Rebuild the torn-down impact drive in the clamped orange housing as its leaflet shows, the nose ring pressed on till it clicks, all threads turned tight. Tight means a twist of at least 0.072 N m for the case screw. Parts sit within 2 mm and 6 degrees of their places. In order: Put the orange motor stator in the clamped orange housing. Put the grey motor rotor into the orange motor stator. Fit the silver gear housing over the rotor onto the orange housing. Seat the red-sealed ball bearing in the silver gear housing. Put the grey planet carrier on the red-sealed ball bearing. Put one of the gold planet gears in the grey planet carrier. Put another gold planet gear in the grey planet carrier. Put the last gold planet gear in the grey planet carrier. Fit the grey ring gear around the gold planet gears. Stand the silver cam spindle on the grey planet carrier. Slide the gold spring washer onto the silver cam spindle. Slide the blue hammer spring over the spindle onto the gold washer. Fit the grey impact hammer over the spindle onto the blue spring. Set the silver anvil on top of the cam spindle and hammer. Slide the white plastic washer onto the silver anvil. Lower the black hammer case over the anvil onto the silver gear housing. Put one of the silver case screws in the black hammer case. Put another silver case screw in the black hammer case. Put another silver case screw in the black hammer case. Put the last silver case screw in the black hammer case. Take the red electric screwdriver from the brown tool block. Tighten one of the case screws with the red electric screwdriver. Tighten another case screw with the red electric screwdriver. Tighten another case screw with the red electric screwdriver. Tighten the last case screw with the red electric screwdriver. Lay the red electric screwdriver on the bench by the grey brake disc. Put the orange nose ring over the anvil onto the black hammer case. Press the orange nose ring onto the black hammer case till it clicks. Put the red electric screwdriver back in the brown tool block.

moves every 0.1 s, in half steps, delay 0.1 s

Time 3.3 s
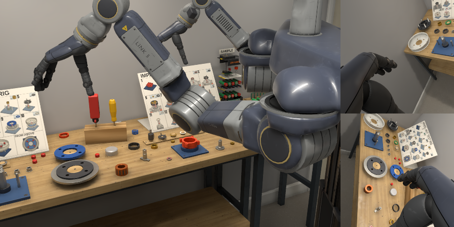C520 R496570571500600500400500510096t515488623i521606624m504606625r487607622l472604602e577572574 L434560467488599505597513478096t515512623i521394624m504394625r487393622l472396602e510575459

L484474459495522521500e446528448
L488474458491526521500e444526440
L494478460487530523500e444524432
L498482460485530522500e449526428
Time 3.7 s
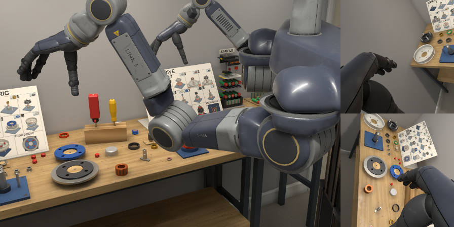C520 R496570571500600500400500510096t515488623i521606624m504606625r487607622l472604602e577572574 L430554459474596504588526461096t515512623i521394624m504394625r487393622l472396602e498580448

L503488460480530522500e451524420
L506492458479532523500e454526409
L506498453479530521500e458526395
L505504451480524518500e465520391
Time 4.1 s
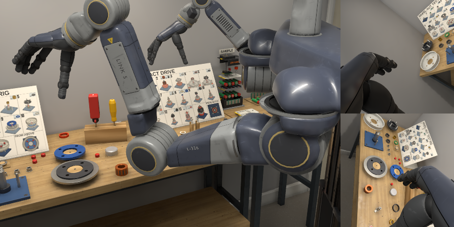C520 R496570571500600500400500510096t515488623i521606624m504606625r487607622l472604602e577572574 L429551450457590498571533438096t515512623i521394624m504394625r487393622l472396602e487586430

L504508450483518514500e474516391
L503512448487512509500e483514386
L505518447489508506500e492510386
L507528446491508500500e502508387
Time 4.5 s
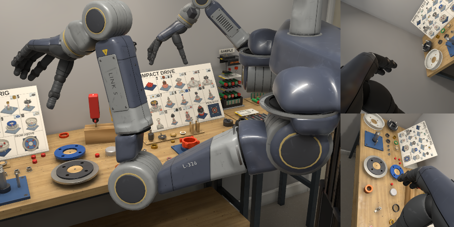C520 R496570571500600500400500509096t515488623i521606624m504606625r487607622l472604602e577572574 L429553439446584493557530424096t515512623i521394624m504394625r487393622l472396602e480590405

L510536447491508496500e512508389
L515544448492506493500e521506393
L520554450493506488500e528508398
L526560452496506484500e536506403
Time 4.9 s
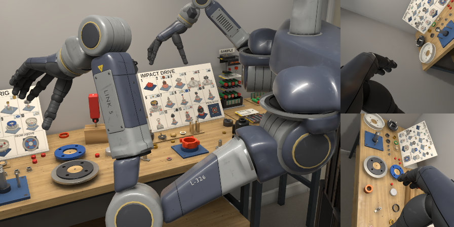C520 R496570571500600500400500510096t515488623i521606624m504606625r487607622l472604602e577572574 L431561428447584489554523419096t515512623i521394624m504394625r487393622l472396602e482591380

L532562450498504480500e543506408
L536562453499504478500e548504417
L540562457501504477500e552504424
L544562460503502476500e554504432
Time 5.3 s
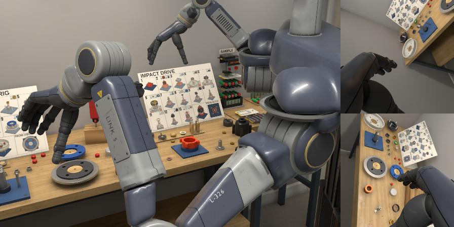C520 R496570571500600500400500509096t515488623i521606624m504606625r487607622l472604602e577572574 L438577416461591488553512416096t515512623i521394624m504394625r487393622l472396602e495593356

L545558462504500475500e552506442
L547552465505500477500e552504449
L546548472506500478500e552500453
L544542476506500478500e546500463
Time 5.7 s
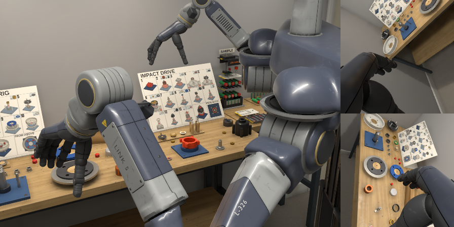C520 R496570571500600500400500510096t515488623i521606624m504606625r487607622l472604602e577572574 L447589409476597491554506416096t515512623i521394624m504394625r487393622l472396602e503594346

L543536479506498478500e543500467
L539530483508498482500e538500474
L533524486507498484500e532502480
L530518488507498487500e528500485
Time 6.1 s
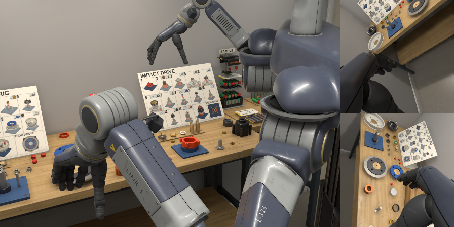C520 R496570571500600500400500510096t515488623i521606624m504606625r487607622l472604602e577572574 L457597405491600496555502417096t515512623i521394624m504394625r487393622l472396602e514594338

L522514490506498490500e520500491
L515508494503500494500e512500493
L510504497502500495500e506498494
hold
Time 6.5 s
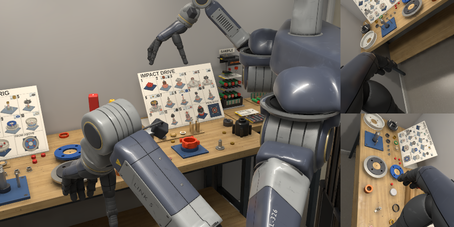C520 R496570571500600500400500510096t515488623i521606624m504606625r487607622l472604602e577572574 L462601404499600500556500417096t515512623i521394624m504394625r487393622l472396602e519594335

L504500498500500500500
hold
hold
hold
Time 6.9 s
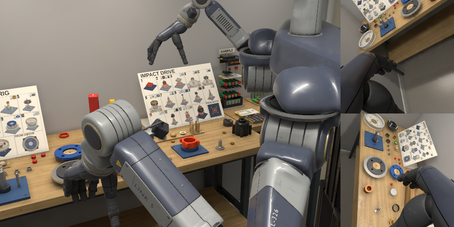C520 R496570571500600500400500510096t515488623i521606624m504606625r487607622l472604602e577572574 L463601403500600500556500417096t515512623i521394624m504394625r487393622l472396602e519594335

hold
hold
L504498498
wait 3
B501499498
B503497492
B507494483
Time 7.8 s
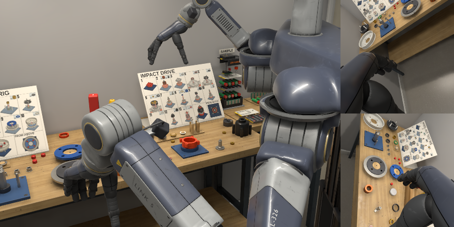C520 R496570571500600500401500510096t515488623i521606624m504606625r487607622l472604602e577572574 L462601404500600500556500417096t515512623i521394624m504394625r487393622l472396602e519594335

B511491473
B514487464
B517484457
B520481450
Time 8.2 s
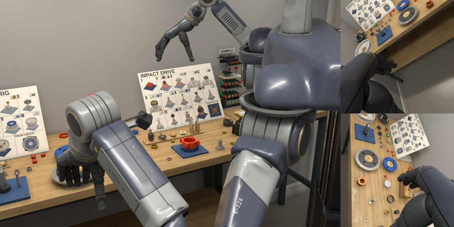C520 R503570583500600500402500519096t515488623i521606624m504606625r487607622l472604602e583572578 L454601419500600500548500412096t515512623i521394624m504394625r487393622l472396602e506594345

B523479442
B525476436
B527474431
B528473427
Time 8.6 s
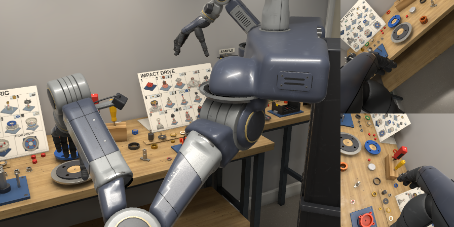C520 R520570605500600500407500537096t515488623i521606624m504606625r487607622l472604602e597572585 L442601453500600500531500405096t515512623i521394624m504394625r487393622l472396602e481594369

B529472424
B530470422
B530469420
B530470420
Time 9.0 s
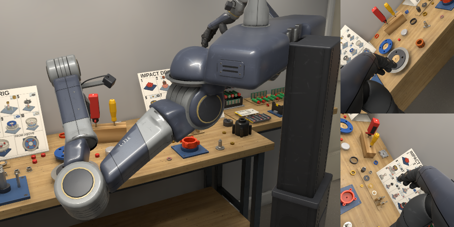C520 R548570628500600500418500558096t515488623i521606624m504606625r487607622l472604602e617572591 L436601499500600500508500400096t515512623i521394624m504394625r487393622l472396602e455594407

B530471421
B530471423
B528472426
B527474430
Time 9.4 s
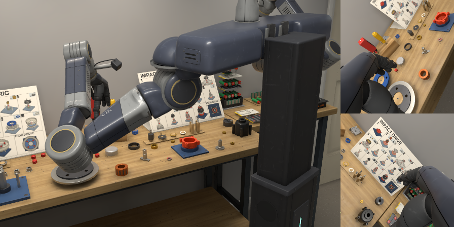C520 R581570645500600500435500576096t515488623i521606624m504606625r487607622l472604602e640572591 L442601546500600500484500401096t515512623i521394624m504394625r487393622l472396602e437594452

B525476435
B523478441
B520481448
B518484455
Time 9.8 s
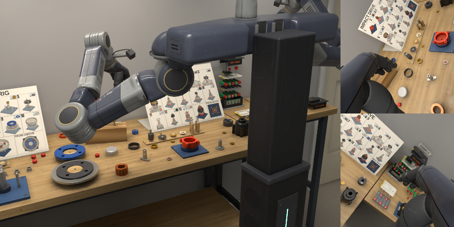C520 R610570652500600500450500587096t515488623i521606624m504606625r487607622l472604602e658572587 L455601582500600500465500406096t515512623i521394624m504394625r487393622l472396602e431594492

B515486463
B512489471
B508493480
B504497489
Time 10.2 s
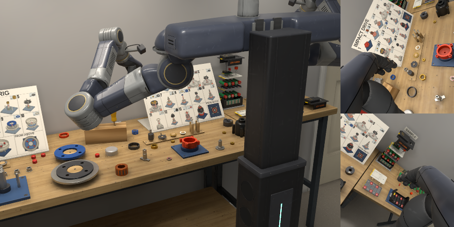C520 R627570653500600500460500592096t515488623i521606624m504606625r487607622l472604602e668572584 L464601600500600500455500411096t515512623i521394624m504394625r487393622l472396602e432594516

hold
hold
hold
hold
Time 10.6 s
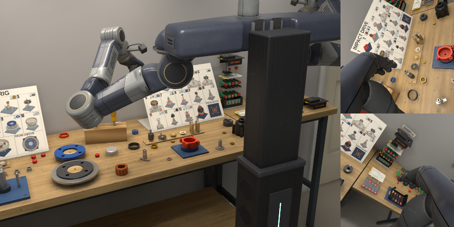C520 R628570652500600500461500592096t515488623i521606624m504606625r487607622l472604602e670572583 L465601601500600500454500411096t515512623i521394624m504394625r487393622l472396602e432594520

L501500502
hold
hold
hold
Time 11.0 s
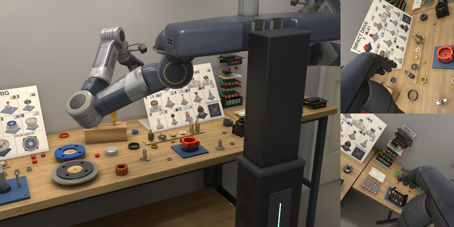C520 R628570653500600500461500592096t515488623i521606624m504606625r487607622l472604602e669572583 L465601602500600500454500411096t515512623i521394624m504394625r487393622l472396602e432594520

hold
Lr500501500
Li501500500m501500500r500518501l500505503
Li502500500r501548490l503533506
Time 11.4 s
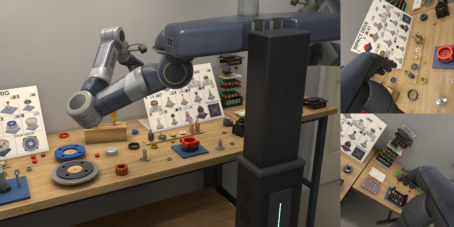C520 R628570653500600500461500592096t515488623i521606624m504606625r487607622l472604602e670572583 L465601602500600500454500411096t515512623i521394624m504394625r488395622l472396602e432594520

Li502500500m502500500r502562461l507560489
Lr502542450l507556459
Lr501515460l502527455
Ll501504474
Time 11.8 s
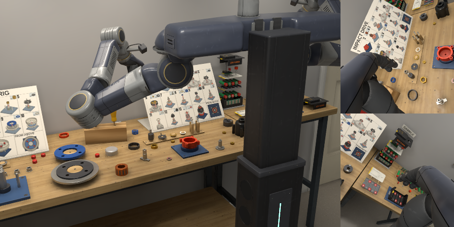C520 R628570653500600500461500592096t515488623i521606624m504606625r487607622l472604602e670572583 L465601602500600500454500411096t515512623i523394624m506394625r489460578l479462578e432594520

hold
R497500499 L499502498t500497501i500506501m500503500r501500497l501500496
R481510499500490500500 L493520488500498500500t500489501i500515501m500512500
R461522499500480500500 L486540475500494500500t500489501i501514501m500512500
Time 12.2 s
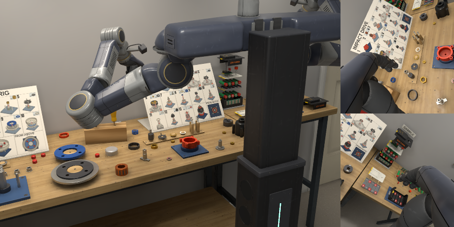C520 R628570653500600500460500592096t515488623i521606624m504606625r487607622l472604602e669572583 L465602602500600500454500411096t515510624i523399625m506396625r490460567l479461562e432594520

R443532500500472500500 L479558466500490500500t500488500i501510500m500512500
R434536500500466500500 L474572462500488500500t500496500m500505500
R429540500500464500500e482526530 L472580458500488500500t500495500m500505500e553558434
R428542501500464500500e482524530 L472580458500488500500t500489500i499504500m500505500r499500499l500499499e560554435
